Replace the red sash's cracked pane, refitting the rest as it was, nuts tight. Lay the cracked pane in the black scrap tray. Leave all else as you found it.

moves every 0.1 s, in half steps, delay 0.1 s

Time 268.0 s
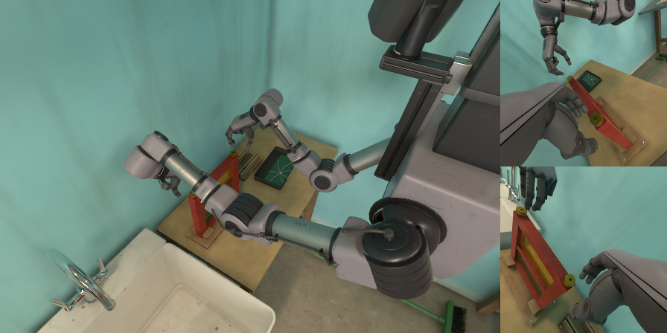C545 R499679464500600500401500517049t515515624i523579625m505579625r489540566l473538559e571674414 L448682406502600503440504420049t515486624i523421625m505421625r489460566l473462559e500644351

R579494494 L488508477508468495500
R579494489 L510502457509470496500
R566496495 L535498437512474496500
R543498502501502498500 L555494424513478494500
R519500504 L562488416513484494500
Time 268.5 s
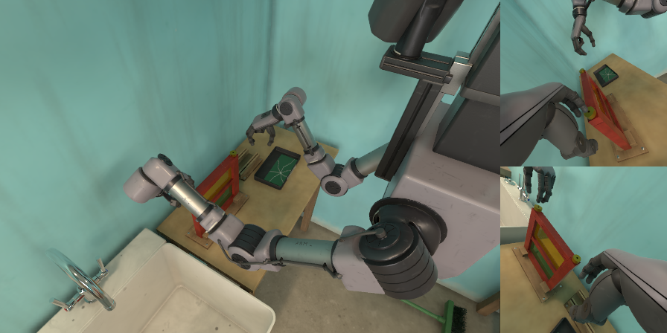C545 R517677462500600500401500517050t515514624i523579625m505579625r489540566l473538559e581681415 L453682394504599514464514408050t515486624i523421625m505421625r489460566l473462559e506666334

L563486414513488494500
R500500500 L561486418513494494500
L556486426513500494500
L541490448510504495500
R499500502500500500500 L527494467
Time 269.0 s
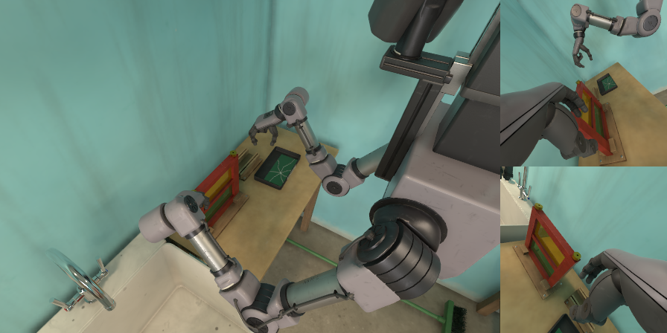C545 R518677462500600500402500517050t515514624i523579625m505579625r489540566l473538559e582681416 L467678374507597525469526408050t515486624i523421625m505421625r489460566l473462559e512677304

L512496484504502498500
hold
hold
hold
hold
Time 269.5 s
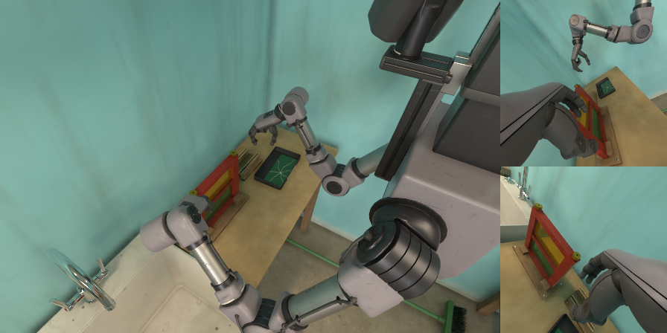C545 R518677463500600500402500517050t515514624i523579625m505579625r489540566l473538559e582681416 L469677372509596526469528409050t515486624i523421625m505421625r489460566l473462559e512677299

hold
hold
hold
hold
hold
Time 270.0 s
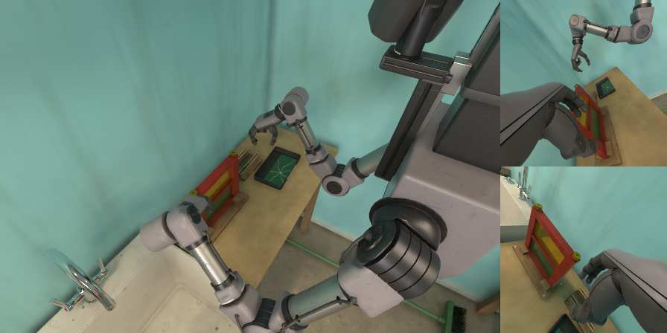C545 R518677463500600500402500517050t515514624i523579625m505579625r489540566l473538559e582681416 L469677372509596526469528409050t515486624i523421625m505421625r489460566l473462559e512677299

hold
hold
hold
hold
hold
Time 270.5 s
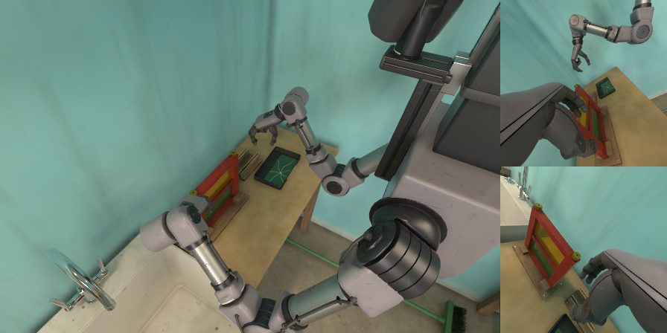C545 R518677463500600500402500517050t515514624i523579625m505579625r489540566l473538559e582681416 L469677372509596526469528409050t515486624i523421625m505421625r489460566l473462559e512677299

done
